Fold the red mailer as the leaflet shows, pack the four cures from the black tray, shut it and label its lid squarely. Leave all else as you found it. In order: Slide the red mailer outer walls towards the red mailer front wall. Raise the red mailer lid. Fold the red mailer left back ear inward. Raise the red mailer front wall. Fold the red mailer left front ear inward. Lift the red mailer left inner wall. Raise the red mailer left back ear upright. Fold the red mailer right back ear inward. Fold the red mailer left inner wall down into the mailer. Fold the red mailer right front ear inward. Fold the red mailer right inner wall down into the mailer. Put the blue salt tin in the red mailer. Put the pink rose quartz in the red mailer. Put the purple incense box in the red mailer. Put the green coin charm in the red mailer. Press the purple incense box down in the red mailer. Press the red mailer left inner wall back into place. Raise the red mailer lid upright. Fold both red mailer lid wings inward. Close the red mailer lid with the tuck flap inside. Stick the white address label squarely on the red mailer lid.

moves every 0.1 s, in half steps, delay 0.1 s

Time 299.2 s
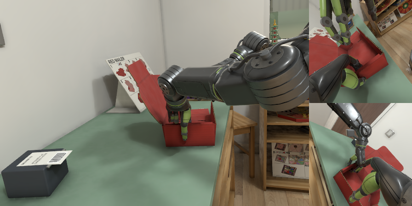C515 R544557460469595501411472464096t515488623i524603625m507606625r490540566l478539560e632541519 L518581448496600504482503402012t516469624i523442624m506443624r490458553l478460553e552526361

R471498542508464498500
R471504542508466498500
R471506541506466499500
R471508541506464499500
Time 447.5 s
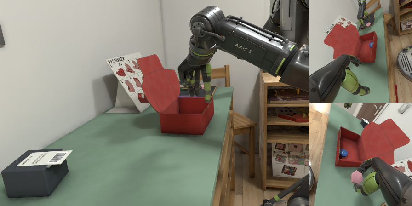C515 R547563537501600500422501437038t515519624i524571626m506571626r490543555l478542551e624540592 L532548437500600500526500403077t514499624i524407626m507407625r490459566l479461560e591532377

R445498414501486502500
R441504420498490501500t502514498i499492498m500494498
R445522431498494501500t502515497i499491498
R457536444t502516497m499493498
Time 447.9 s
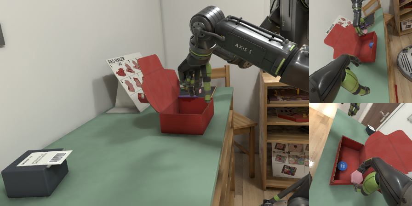C515 R536564521501600500427500432037t515519624i524571626m507571625r490543555l478542551e608542578 L531548437500600500526500403077t514499624i524407626m507407625r490459566l479461560e591532377

R477526468501500502500
R495510491
Rt502514498m501497499
Rt501511498i498493498m501498499
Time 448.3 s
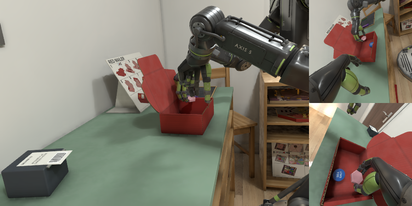C515 R531569515501600500427501431036t515519624i525571626m505569625r490543555l478542551e606543574 L531548437500600500526500403077t514499624i524407626m507407625r490459566l479461560e591532377

hold
hold
R500522500
R500548500
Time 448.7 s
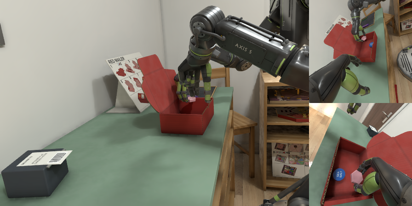C515 R531569515500600500427500431037t515519624i524571625m506570625r490543555l478542551e606543574 L531548437500600500526500403077t514499624i524407626m507407625r490459566l479461560e591532377

R503560501
R503556501
R503556501
R503554501
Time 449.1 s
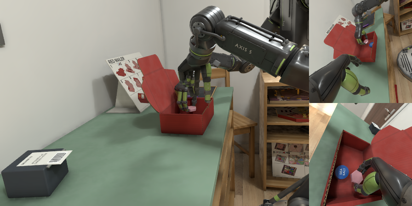C515 R531582515500600500427500431037t515519624i524571625m506570625r490543555l478542551e610546572 L532548437500600500526500403077t514499624i524407626m507407625r490459566l479461560e591532377

R503532501
R503508501
Rt502513498m500496499
Rt502514498i499492499
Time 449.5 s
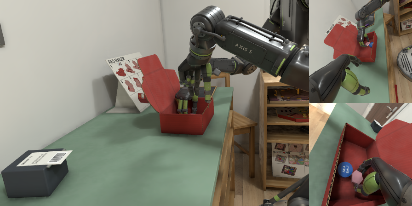C515 R531588515500600500427500431036t515519624i524571625m506570625r490543555l478542551e611547572 L532548437500600500526500403077t514499624i524407626m507407625r490459566l479461560e591532377

R503504501t501511498i499493499
Rt500504500i500498500m500499500
Rt500499500i500501500m500502500
Rt500497500i500504500m500504500
Rt500495500i500506500m500506500
Rt500491500i500511500m500511500r500498504l500499504
Rt501490500i500512500m500508500l500499503
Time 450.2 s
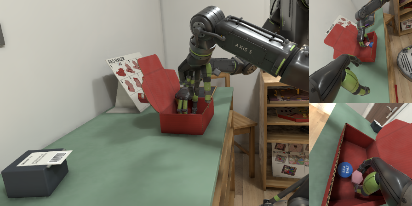C515 R531588515500600500427500431046t514516624i524575625m506577625r490543556l478541552e611547572 L532548437500600500526500403077t514499624i524407626m507407625r490459566l479461560e591532377

Rt501491500i499512500r500498507l501498505
Rt501494500i499509500r500499504l500500503
Ri500508500l500500503
R503496501t500499500i500505500r500500502l500500502
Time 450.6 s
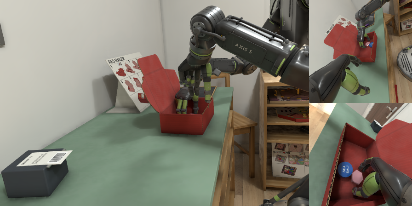C515 R531588515500600500427500431061t515507624i523585625m506581625r490541563l478540557e611547572 L532548437500600500526500403077t514499624i524407626m507407625r490459566l479461560e591532377

R503460503t500504500i500499500m500499500r500500503l501499503
R506418504t500512500i500492501m500496500r500500501l501499501
R517398517t501520498i500488500m500492499r500500498l501500498
R534402532500498500500t500501500i501500500m500502500r500500501l500500501
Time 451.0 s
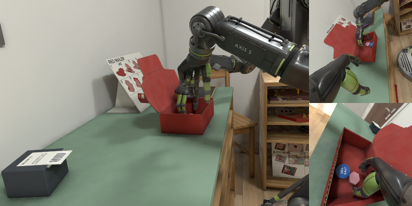C515 R532577515500600500427500431051t515515624i523582625m506579625r490541565l479539559e609544575 L531548437500600500526500403077t514499624i524407626m507407625r490459566l479461560e591532377

R541406540500492500500i500502500m500505501
R542408542499488498500t499491501i500503500l500500502
R539408541499486498500
R540410542499486498500e499468535
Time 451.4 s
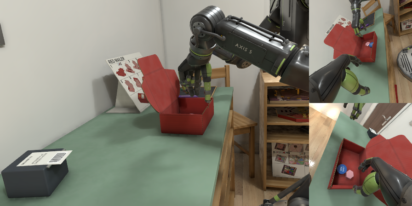C515 R540557524499600500431500427054t515513624i523582625m506582625r490541566l479539560e610538585 L532548437500600500526500403077t514499624i524407626m507407625r490459566l479461560e591532377

R541416551500486500500
R542430563500486500500
R538462582501486497500
R534496592499486498500
